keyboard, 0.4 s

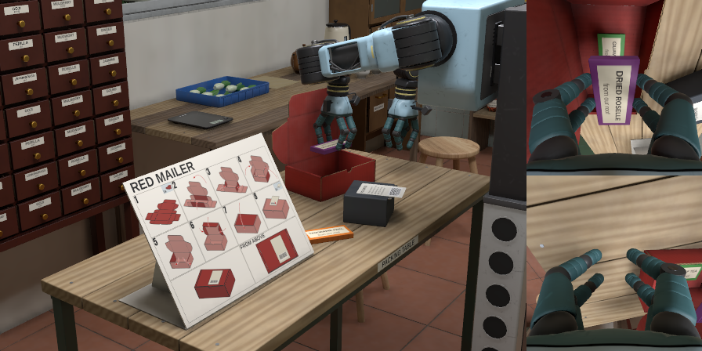R 386 634 2081, -8 99 -7, -73 -10 -68, 30, tips 18 -23 131, 19 23 131, -19 23 131, -19 -23 131. L 190 607 2013, -5 100 -8, 67 -2 -74, 50, tips 18 33 131, 19 -33 131, -19 -33 131, -19 33 131. Base. Camera 739, 0 33 94, 100 1 0

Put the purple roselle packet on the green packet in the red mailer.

L> d2 f73 w4 x15
